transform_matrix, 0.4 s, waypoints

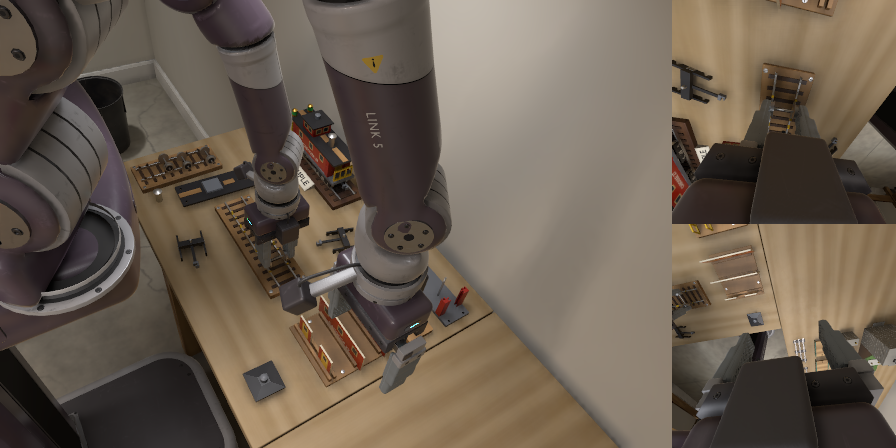R 308 -365 1057, 0 0 -100, 0 -100 0, 94. L 355 -70 854, 0 0 -100, -100 0 0, 38. Base. Camera 89 -555 1563, 42 52 -75, 84 -53 10
right matrix: 1.000 0.000 -0.002 0.308 0.000 -1.000 0.001 -0.365 -0.002 -0.001 -1.000 1.057; gripper: 0.094
left matrix: 0.000 -1.000 -0.004 0.355 -1.000 0.000 -0.004 -0.070 0.004 0.004 -1.000 0.854; gripper: 0.038
base: 0.000 0.000 0.000

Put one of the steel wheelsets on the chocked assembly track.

right matrix: 1.000 0.000 -0.003 0.309 0.000 -1.000 0.002 -0.365 -0.003 -0.002 -1.000 1.056
left matrix: -0.001 -1.000 -0.003 0.355 -1.000 0.001 -0.006 -0.070 0.006 0.003 -1.000 0.848; gripper: 0.000
